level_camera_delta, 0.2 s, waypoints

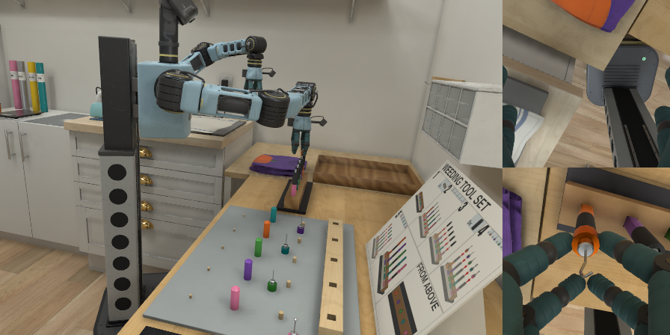R 202 322 1299, 0 100 0, 2 0 -100, 15, tips 18 -16 131, 19 15 131, -19 8 129, -19 -8 129. L 15 168 1511, 0 100 0, 21 0 -98, 112, tips 19 66 131, 19 -66 131, -19 -66 131, -19 66 131. Base. Camera 466, 2 29 96, 100 -6 0

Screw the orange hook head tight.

R501501495500471500507t500496500i500504500m500504501r500496501 L500500500 B500500500
